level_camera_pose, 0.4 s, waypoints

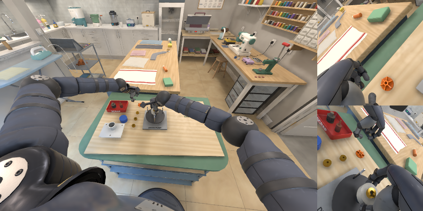R -27 536 472, 1 100 0, -37 0 93, 40, tips 15 19 124, 24 74 126, 6 75 125, -10 43 56, -22 42 51. L -175 547 606, 0 100 0, -31 0 -95, 16, tips 17 -25 106, 17 -69 108, 7 -44 74, -10 -41 65, -22 -40 59. Base. Head 22 46. Camera 651, 0 72 70, 100 0 0
R493634368501600500463500593040t500500500i500500500m500500500r500500500l500500500 L456637401500600500469500405016t500500500i500500500m500500500r500500500l500500500 B500500500 E500500

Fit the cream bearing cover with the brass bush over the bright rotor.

R493637368500600500463500593026t501517497i499492499m500492498r500499500l501499501 Li500501500r500500499l500500499
